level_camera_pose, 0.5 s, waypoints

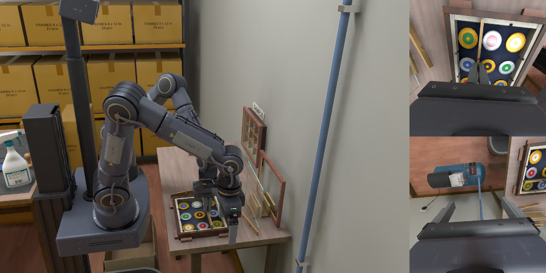R 75 674 800, 0 100 0, -18 0 98, 110. L 21 827 1084, 0 100 2, -98 0 -19, 4. Base. Camera 876, 1 43 90, 100 -1 0
R519668450500600500482500598110 L505707521500600502402500481004 B500500500

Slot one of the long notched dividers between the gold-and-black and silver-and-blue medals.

L505708521500600502402500481000
